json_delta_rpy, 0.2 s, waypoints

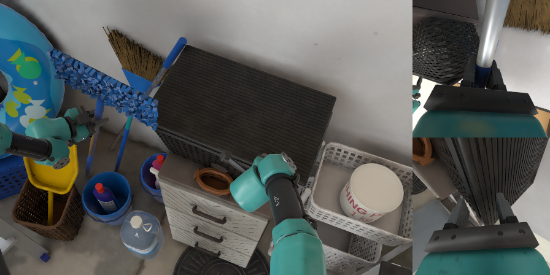R 656 -96 240, 68 5 -73, 73 5 68, 56. L 603 445 148, 86 -35 -38, 48 81 34, 23. Camera 182 -174 1227, 43 23 -87, 50 -87 1

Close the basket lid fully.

{"right": {"position": {"x": -5.1, "y": -0.5, "z": 1.9}, "rotation": {"roll": 0.1, "pitch": -0.5, "yaw": 0.0}}, "left": {"position": {"x": 3.1, "y": -1.7, "z": -1.0}, "grip": 0.00}}
